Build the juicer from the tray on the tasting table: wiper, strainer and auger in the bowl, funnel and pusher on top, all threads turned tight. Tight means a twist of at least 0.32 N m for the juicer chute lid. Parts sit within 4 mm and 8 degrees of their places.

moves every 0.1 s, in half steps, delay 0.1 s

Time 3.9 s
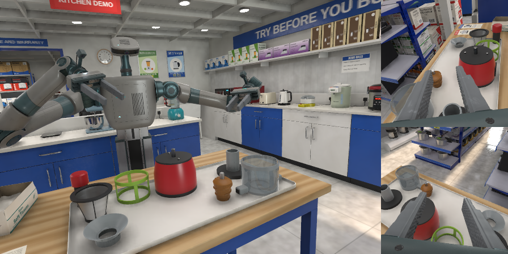C511 R430510438576551460446514417064e317530446 L541529480447536423419505558042e561534612

R504584495508496526500 L543544435516482495500e518474446
R504576495507496525497 L541540441514482495497e506524435
R505582496507494525497 L542542437515482496497e499554420
R508598496509492529500 L548550421516478495500e497554403
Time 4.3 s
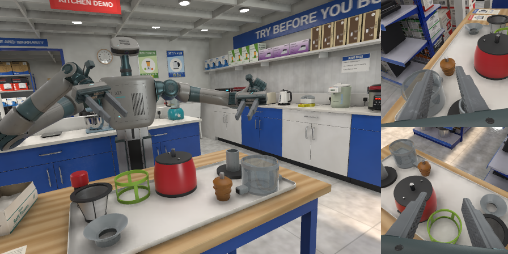C511 R432525437568564464447509416061e320533446 L549537468456545422413502550039e564528603

R508614493509492534500 L555558406520476493500
R509626492510490537500 L559564397522474491500
R509630492511490538500 L563566395522472491500
R508628493513490537500 L565566396522470491500
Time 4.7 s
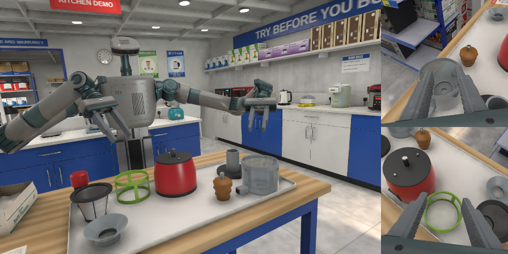C511 R434545436556578472450504413061e324536446 L559548452468555423408499538039e564536586

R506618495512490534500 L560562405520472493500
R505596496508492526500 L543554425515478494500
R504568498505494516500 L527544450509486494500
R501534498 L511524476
